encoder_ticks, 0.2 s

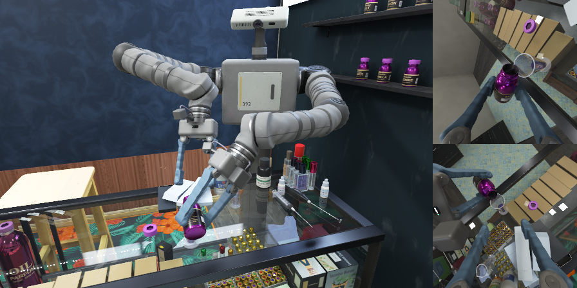R joints 115 41 -117 110 -127 75 -115, 612 -191 1028, 50 -2 -87, -18 -98 -9, 77. L joints 79 -1 -75 51 -123 54 -103, 758 -174 1009, 49 -57 -67, -44 50 -75, 41. Camera 1200 -75 1355, -93 -9 -35, -9 100 -2
3353,2515,715,3304,600,2906,738,77,2951,2032,1196,2626,648,2666,879,41

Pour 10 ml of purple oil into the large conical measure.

3353,2515,715,3304,600,2906,738,77,2951,2033,1196,2627,648,2666,879,32
